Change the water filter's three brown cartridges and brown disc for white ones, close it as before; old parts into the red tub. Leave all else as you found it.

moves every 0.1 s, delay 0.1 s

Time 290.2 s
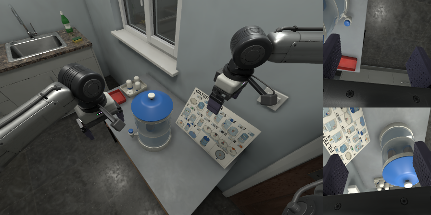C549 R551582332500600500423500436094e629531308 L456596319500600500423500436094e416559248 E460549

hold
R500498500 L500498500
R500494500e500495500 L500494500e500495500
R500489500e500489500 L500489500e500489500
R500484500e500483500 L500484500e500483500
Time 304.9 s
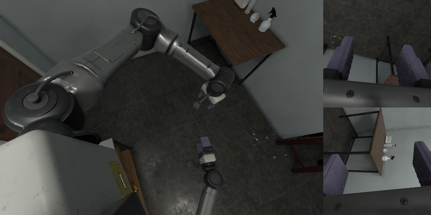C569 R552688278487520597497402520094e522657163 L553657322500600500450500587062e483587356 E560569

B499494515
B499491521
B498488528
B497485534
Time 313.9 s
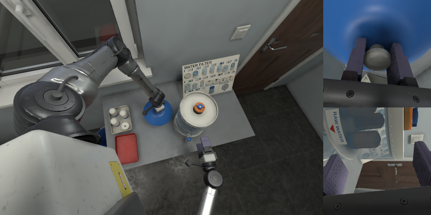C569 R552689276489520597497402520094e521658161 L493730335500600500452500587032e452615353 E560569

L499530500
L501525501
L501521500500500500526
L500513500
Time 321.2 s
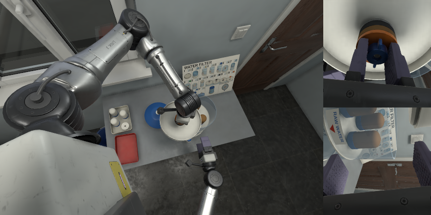C569 R552689276488520597498402520094e521658161 L521665298500600500520500598027e474591359 E560569

L456502470e494512498
L463515475e495520495
L471531480e495527491
L480544486e496530489
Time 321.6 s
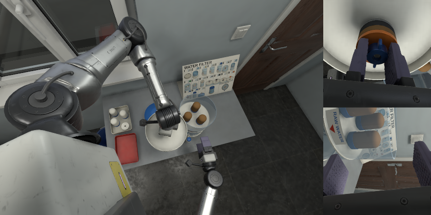C569 R552689276488520597498402520094e521658161 L504669287500600500520500598027e471597358 E560569

L486549491e497529488
L489552493e497529487
L490551493e497528485
L490551493e497527484
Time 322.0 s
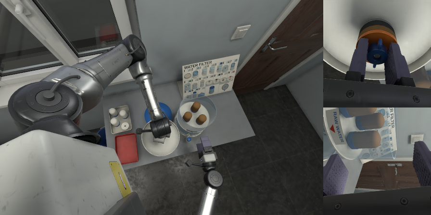C569 R552688276488520597498402520094e521658161 L497691283500600500520500598027e469610353 E560569

L489551493e497527483
L489551493e497527482
L490551493e498527480
L490550494e498526479
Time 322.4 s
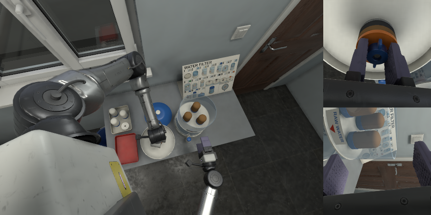C569 R552689276488520597498402520094e521658161 L493714280500600500520500598027e468623345 E560569

L491547495e498524478
L493540496e499519480
L496532497e500516483
L499528499e501513485
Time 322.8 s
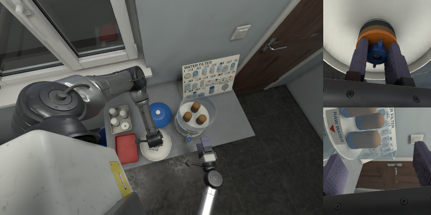C569 R552689276488520597498402520094e521658161 L489734277500600500520500598027e467633336 E560569

L500526501e502512486
L500523500e502511486
L500521500500500500529e501510488
L500512500e501506493
